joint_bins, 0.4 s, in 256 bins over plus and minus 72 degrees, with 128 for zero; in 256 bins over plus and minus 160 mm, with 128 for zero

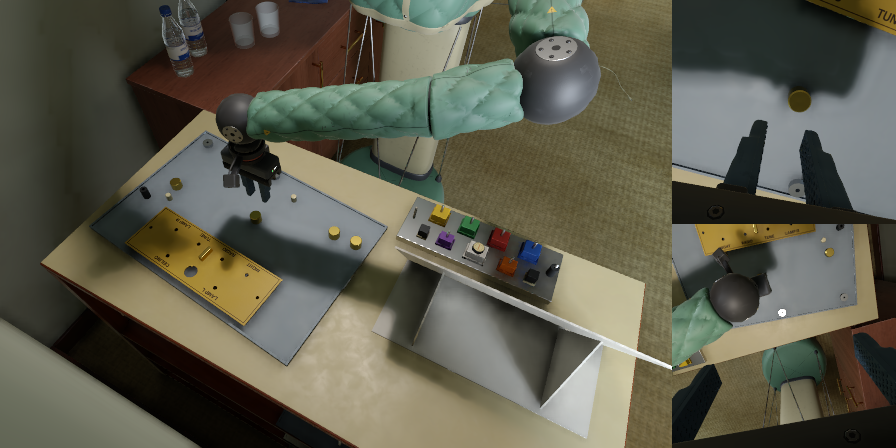R joints 115 35 -94 101 -68 97 -113, 736 -82 1364, 0 0 -100, 0 -100 0, 110. L joints 88 26 -106 98 86 -74 76, 763 3 929, -1 0 -100, 7 -100 0, 29. Torso joints 762. Camera 1184 457 1660, -49 -30 -82, -53 85 1

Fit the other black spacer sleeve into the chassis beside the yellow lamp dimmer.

128 128 128 128 128 128 128 255 126 110 131 110 131 126 127 67 126
